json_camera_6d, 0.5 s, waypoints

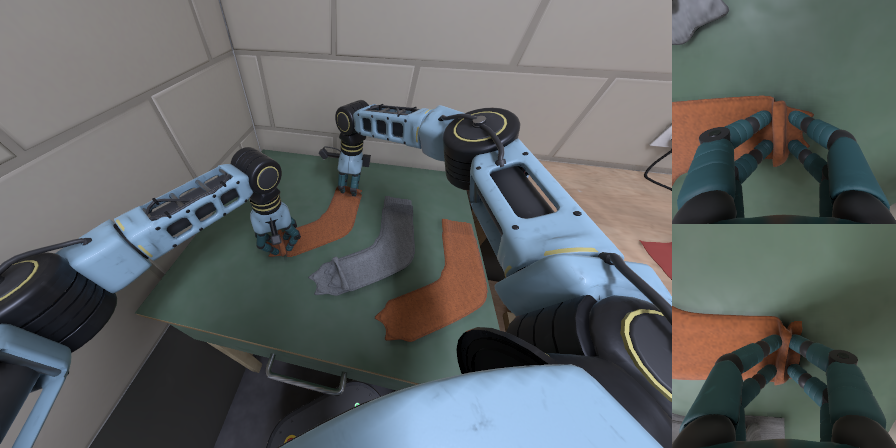R 41 -111 720, 0 65 76, 22 -74 64, 5, tips 19 -9 131, 19 11 131, -19 12 131, -19 -16 130. L -143 49 580, 0 66 75, -94 25 -22, 16, tips 19 12 131, 19 -20 131, -19 -20 131, -19 12 131. Base. Head -24 49. Camera 627, 0 -66 -75
{"right": {"position": [0.041, -0.111, 0.720], "rotation": [-0.976, -0.167, 0.139, 0.218, -0.740, 0.636], "gripper": 0.005, "thumb": [0.019, -0.009, 0.131], "index": [0.019, 0.011, 0.131], "middle": [-0.019, 0.012, 0.131], "ring": [-0.019, -0.016, 0.130]}, "left": {"position": [-0.143, 0.049, 0.580], "rotation": [0.338, 0.710, -0.617, -0.941, 0.254, -0.223], "gripper": 0.016, "thumb": [0.019, 0.012, 0.131], "index": [0.019, -0.020, 0.131], "middle": [-0.019, -0.020, 0.131], "ring": [-0.019, 0.012, 0.131]}, "base": [0.000, 0.000, 0.000], "head": [-0.420, 0.852]}

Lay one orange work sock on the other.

{"right": {"position": [0.041, -0.105, 0.718], "rotation": [-0.976, -0.166, 0.140, 0.217, -0.738, 0.639], "gripper": 0.000, "thumb": [0.019, -0.001, 0.132], "index": [0.019, 0.010, 0.131], "middle": [-0.019, 0.004, 0.132], "ring": [-0.019, -0.018, 0.131]}, "left": {"position": [-0.137, 0.049, 0.583], "rotation": [0.339, 0.709, -0.618, -0.941, 0.257, -0.222], "gripper": 0.008, "thumb": [0.019, 0.003, 0.131], "index": [0.019, -0.021, 0.131], "middle": [-0.019, -0.021, 0.131], "ring": [-0.019, 0.003, 0.131]}, "base": [0.000, 0.000, 0.000], "head": [-0.419, 0.852]}
